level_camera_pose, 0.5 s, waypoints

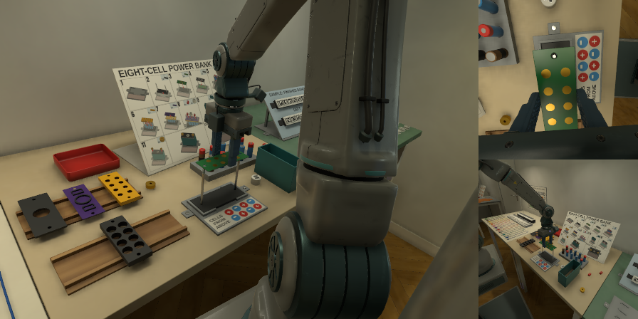R 5 348 645, 0 100 0, 69 0 -72, 48. Camera 1282, 6 48 88, 99 -12 0
R501587411500600500569500428048

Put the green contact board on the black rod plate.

R501600411500600501569500427038
